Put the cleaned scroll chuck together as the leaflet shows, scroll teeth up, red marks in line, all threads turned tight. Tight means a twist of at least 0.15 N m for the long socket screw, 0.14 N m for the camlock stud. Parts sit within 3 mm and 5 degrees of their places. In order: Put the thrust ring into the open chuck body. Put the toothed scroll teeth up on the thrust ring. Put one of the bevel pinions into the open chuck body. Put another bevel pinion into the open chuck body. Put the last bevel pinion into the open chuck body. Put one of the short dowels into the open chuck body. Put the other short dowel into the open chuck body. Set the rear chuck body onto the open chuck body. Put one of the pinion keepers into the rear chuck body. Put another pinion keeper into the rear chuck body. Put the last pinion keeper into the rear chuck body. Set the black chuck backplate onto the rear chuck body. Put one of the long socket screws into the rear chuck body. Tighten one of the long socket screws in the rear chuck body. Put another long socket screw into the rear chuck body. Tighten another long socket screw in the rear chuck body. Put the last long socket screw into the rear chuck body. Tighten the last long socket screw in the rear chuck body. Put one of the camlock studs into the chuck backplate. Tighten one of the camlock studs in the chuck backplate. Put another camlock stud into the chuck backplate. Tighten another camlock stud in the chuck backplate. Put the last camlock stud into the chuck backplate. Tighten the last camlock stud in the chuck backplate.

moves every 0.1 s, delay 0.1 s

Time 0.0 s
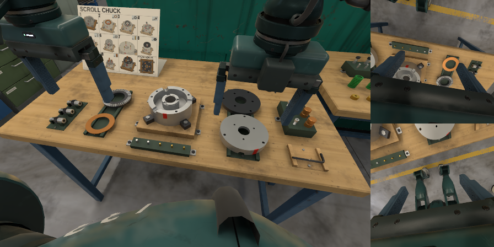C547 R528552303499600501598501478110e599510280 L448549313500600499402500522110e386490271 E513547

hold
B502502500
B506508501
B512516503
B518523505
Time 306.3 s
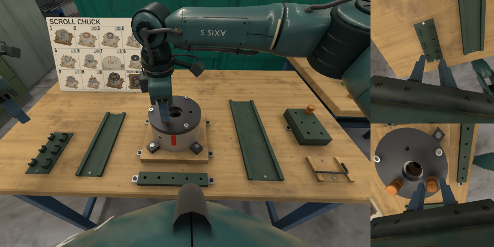C547 R485577331500600500533500406032e556521308 L390578326500600500586500448029e367537256 E502547

R500500500500440500500
R500500500499439500500
R500500500499440500500
R499500500500439500500
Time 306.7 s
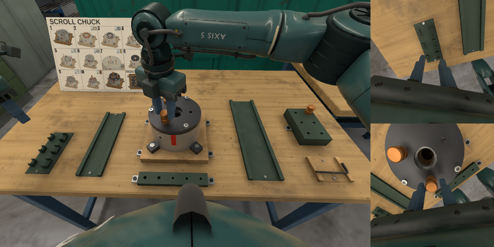C547 R485577331500600500594500466032e556524309 L390578326500600500586500448029e367537256 E502547

R500500500500440501500
R500500500499439501500
R500500500500440500500
R500500500500443500500
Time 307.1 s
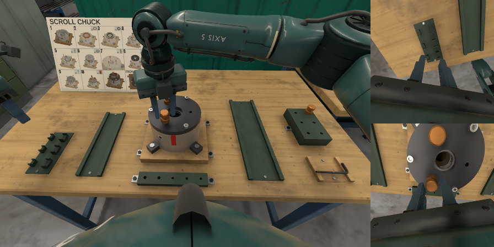C547 R485577331500600501580500560032e556526309 L390578326500600500586500448029e367537256 E502547

R500500500500465500500
R500500500500486500500
R500500500
hold
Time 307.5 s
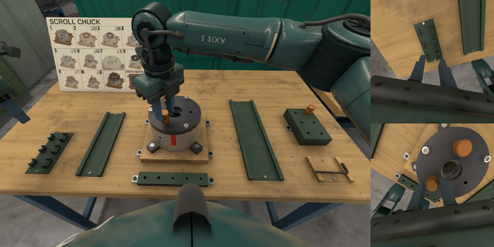C547 R485577331500600500565500576032e556527309 L390578326500600500586500448029e367537256 E502547

R500500500500502500481
R500500500500510500500
R500500500500521500500e501494499
R500500500500538500500
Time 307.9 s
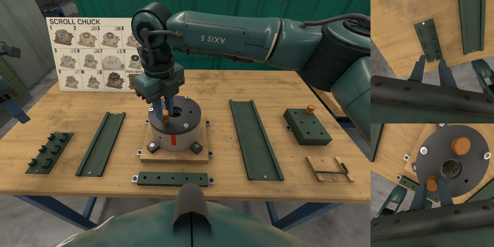C547 R485577331500600500580500560024e556526309 L390578326500600500586500448029e367537256 E502547

R500500500500552500500
R501500500500559499500
R501500501500561499500
R501500501500561499500
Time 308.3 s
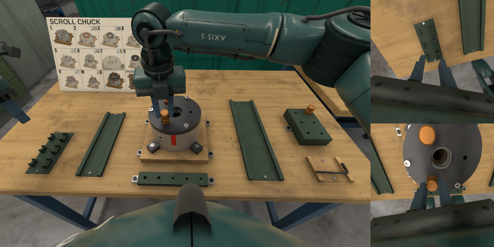C547 R484577331500600500598500478024e556524309 L390578326500600500586500448029e367537256 E502547

R501500501500561499500
R502500500500561499500
R502500500500560498500
R502500500500561498500
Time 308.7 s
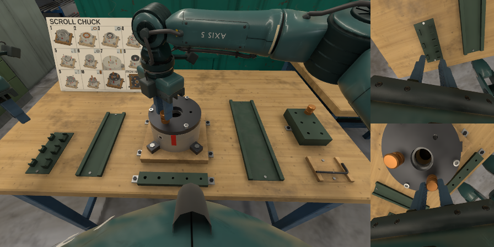C547 R484577331500600500545500411024e556522308 L390578326500600500586500448029e367537256 E502547

R502500500500561499500
R502500500500561499500e499490498
R502500499500561499500
R502500499499560499500
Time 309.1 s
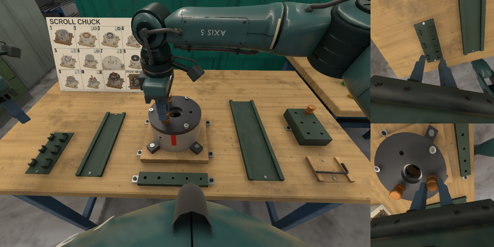C547 R484577331499600500469500405024e556519308 L390578326500600500586500448029e367537256 E502547

R502500499499561499500
R502500499499560499500
R502500498499560499500
R502500498499561499500
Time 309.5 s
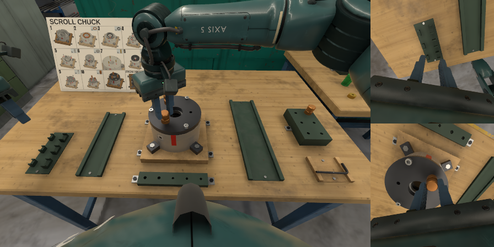C547 R484577331499600500403499475024e556516307 L390578326500600500586500448029e367537256 E502547

R502500498499560499500
R501500498499560499500e496487496
R501500498499560499500
R501500498499561499500
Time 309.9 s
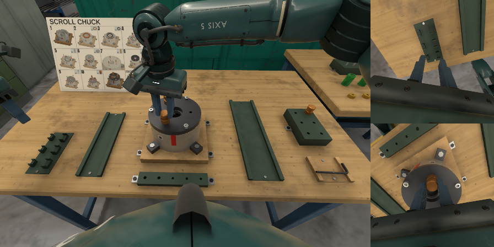C547 R484577331499600500413499549024e555511305 L390578326500600500586500448029e367537256 E502547

R501500498499560499500
R500500498499561499500
R500500499499557499500
R500500499499536499500
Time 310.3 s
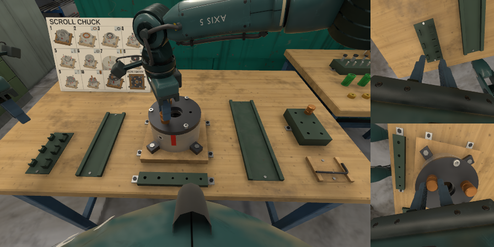C547 R485577331499600501481499598024e553506304 L390578326500600500586500448029e367537256 E502547

R500500499499514499500
hold
hold
R500500499500490500510
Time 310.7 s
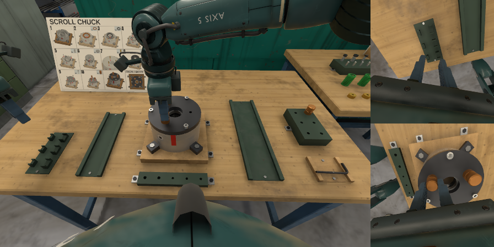C547 R485577331500600501492499600024e553506303 L390578326500600500586500448029e367537256 E502547

R500500499500478500508
R500500499499461500500
R500500500499447500500
R500500501500441500500
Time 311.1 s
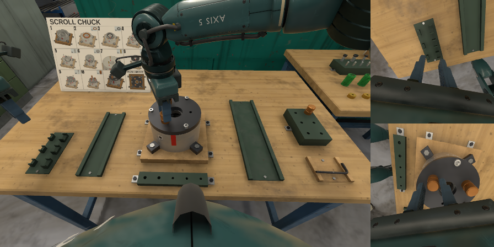C547 R485577330500600500444500583032e554509305 L390578326500600500586500448029e367537256 E502547

R500500501500439500500
R500500500500440500500
R500500500499440501500
R500500500499440501500
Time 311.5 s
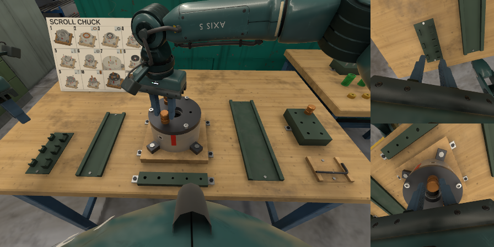C547 R485577331500600500400500510032e555514306 L390578326500600500586500448029e367537256 E502547

R500500500500439501500
R500500500500440500500
R500500500500439500500
R500500500500439501500
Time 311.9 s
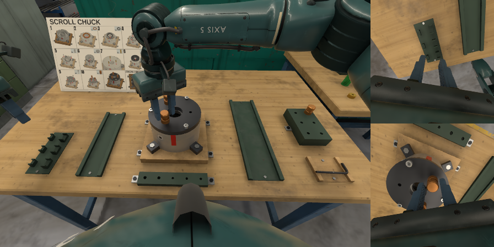C547 R485577331500600500438500421032e556518307 L390578326500600500586500448029e367537256 E502547

R500500500500439501500e501504501
R500500500500439500500
R500500500500439500500
R500500500499439500500
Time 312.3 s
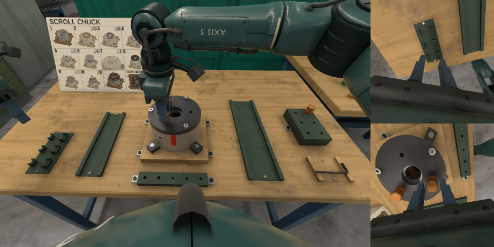C547 R485577331500600500522500403032e556520308 L390578326500600500586500448029e367537256 E502547

R501500500499440500500
R500500500500439501500
R500500500500439501500
R500500500500440500500
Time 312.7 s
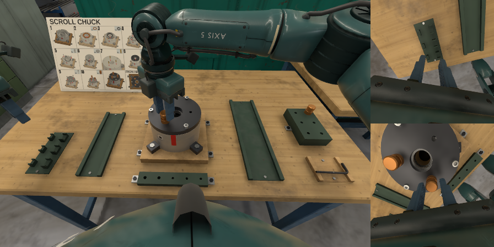C547 R485577331500600500584500446032e556523308 L390578326500600500586500448029e367537256 E502547

R500500500500439500500
R499500500499439500500
R500500500499440500500
R500500500500439500500
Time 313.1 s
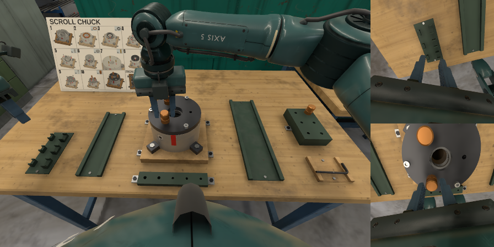C547 R485577331500600500595500532032e556526309 L390578326500600500586500448029e367537256 E502547

R500500500500443501500
R500500500500463500500
R500500500500486500500
hold
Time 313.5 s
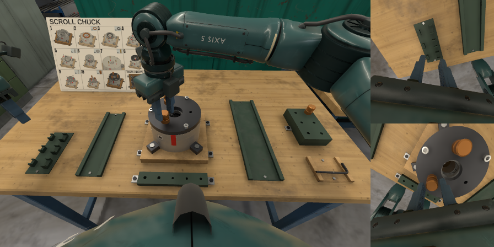C547 R485577331500600500565500576032e556527309 L390578326500600500586500448029e367537256 E502547

hold
R500500500500510500481
R500500500500522500500
R500500500500538500500e501494499
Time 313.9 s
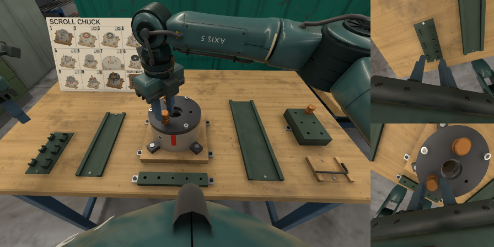C547 R485577331500600500575500566025e556527309 L390578326500600500586500448029e367537256 E502547

R500500500500552499500
R501500500500559499500
R501500500500561499500
R501500501501561499500
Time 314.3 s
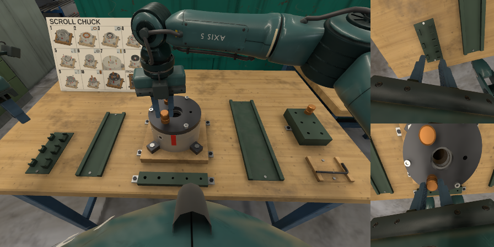C547 R484577330500600500600500491024e556524309 L390578326500600500586500448029e367537256 E502547

R501500500501561499500
R502500500500561499500
R502500500500561499500
R502500500500561499500
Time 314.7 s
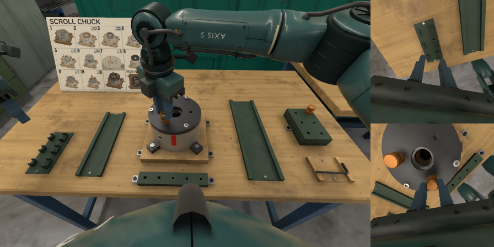C547 R484577331499600500555500417024e556522308 L390578326500600500586500448029e367537256 E502547

R502500500500561499500e499490498
R502500500500561499500
R502500499499561499500
R502500499499561499500
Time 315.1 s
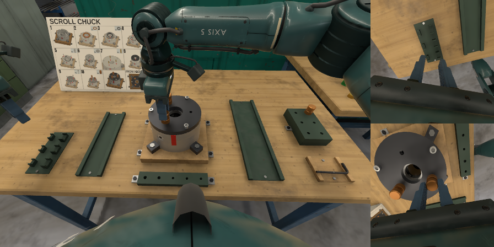C547 R484577331499600500470500405024e556519308 L390578326500600500586500448029e367537256 E502547

R502500499499560499500
R502500499499561499500
R502500498499561499500
R502500498499560499500
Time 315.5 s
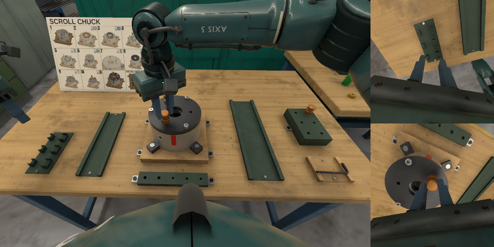C547 R484577331499600500403499474024e556516307 L390578326500600500586500448029e367537256 E502547

R502500498499561499500
R501500498499561499500e497487496
R501500498499561499500
R501500498499561499500
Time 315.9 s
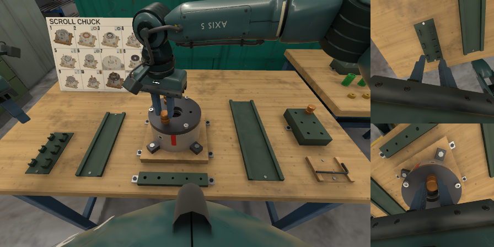C547 R484577331499600500419499559024e555511305 L390578326500600500586500448029e367537256 E502547

R501500498499560499500
R501500498499560499500
R500500499499557499500
R500500499499536499500
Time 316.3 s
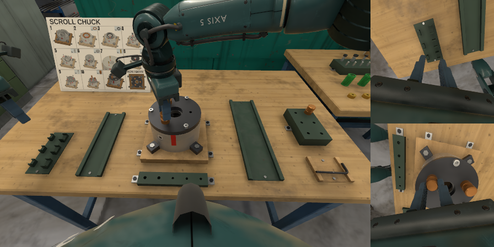C547 R485577331499600501481499598024e553507304 L390578326500600500586500448029e367537256 E502547

R500500499499514499500
hold
hold
R500500499500490500510
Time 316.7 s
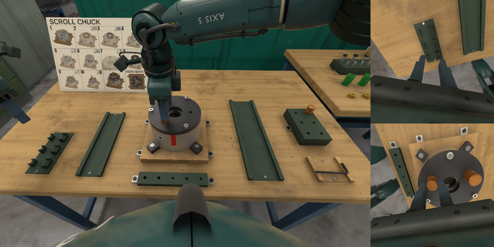C547 R485577331500600501492499600024e553506303 L390578326500600500586500448029e367537256 E502547

R500500499499478500508
R500500499499462500500
R500500500500449500500
R500500501500443500500
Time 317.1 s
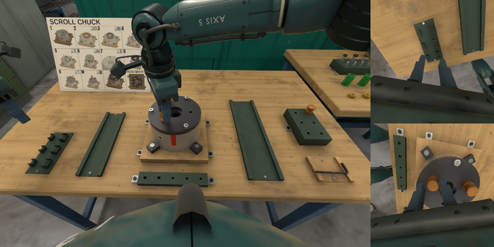C547 R485577330500600500437500578032e554509305 L390578326500600500586500448029e367537256 E502547

R500501500499442501500
R500500500499441501500
R500500500500441500500
R500500500500441500500
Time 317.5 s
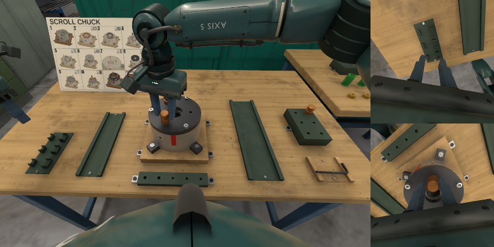C547 R485577331500600499401500514032e555514306 L390578326500600500586500448029e367537256 E502547

R500500500500442501500
R500501501500442501500
R500500500500441500500
R500500500500441500500
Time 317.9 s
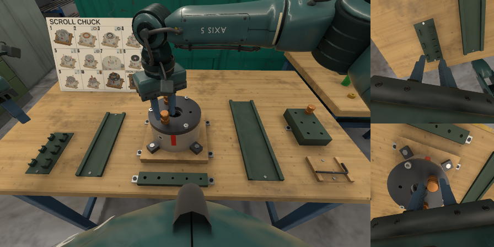C547 R485577331500600500433500426032e556518307 L390578326500600500586500448029e367537256 E502547

R500500500500442501500
R500501500499442501500e501505501
R500500500500441500500
R500500500500442500500
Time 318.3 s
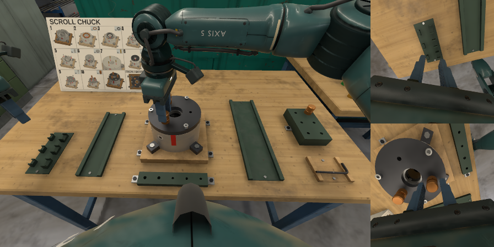C547 R485577331500600500500500400032e556520308 L390578326500600500586500448029e367537256 E502547

R500500500500441500500
R500500500499442500500
R500500500499442500500
R500500500500442501500
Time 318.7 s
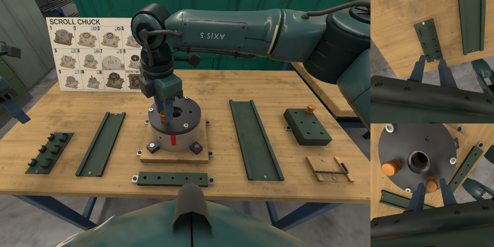C547 R485577331501600500582499443032e556523308 L390578326500600500586500448029e367537256 E502547

R500500500500441501500
R500501500500441500500
R500501500500445500500
R500500500500465500500
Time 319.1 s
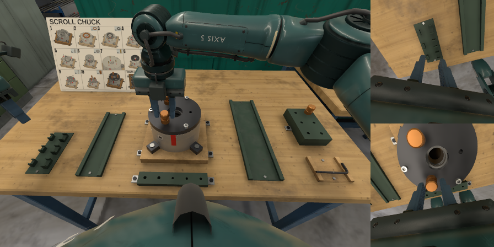C547 R485578331500600501599500513032e556526309 L390578326500600500586500448029e367537256 E502547

R500500500500487500500
hold
hold
R500500500499510500481
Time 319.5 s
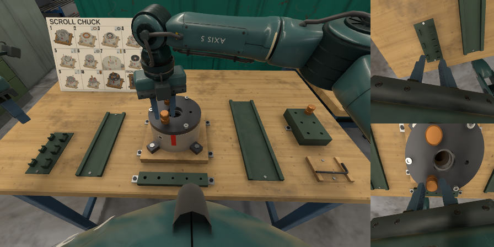C547 R485578331500600501597500524032e556526309 L390578326500600500586500448029e367537256 E502547

R500500500500522500500
R500500500500537500500
R501500500500550499500e499493499
R501500500500556499500
